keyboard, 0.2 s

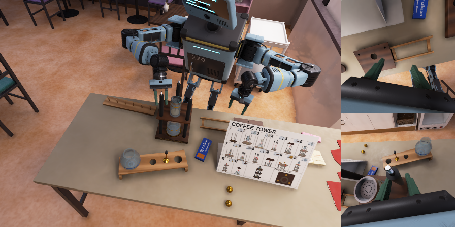R -12 715 717, 8 77 -64, -99 0 -12, 38. L 423 807 778, -1 100 -3, -79 1 61, 72. Base. Camera 993, 4 74 67, 100 -5 0

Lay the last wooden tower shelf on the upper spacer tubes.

R> a2 r18 w17 L> d30 f16 s4 k2 q5 j1
